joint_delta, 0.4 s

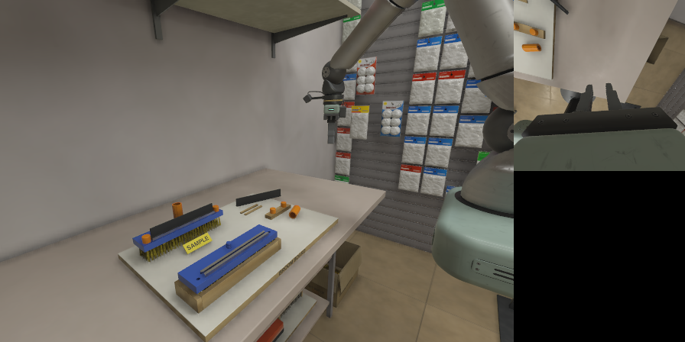R joints 0 19 -17 110 7 52 -41, 488 -110 214, -1 0 -100, 36 -93 0, 24. Torso joints 472. Camera 113 712 358, 64 -72 -28, -75 -66 -4

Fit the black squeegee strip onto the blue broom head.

R474594565444497455423500
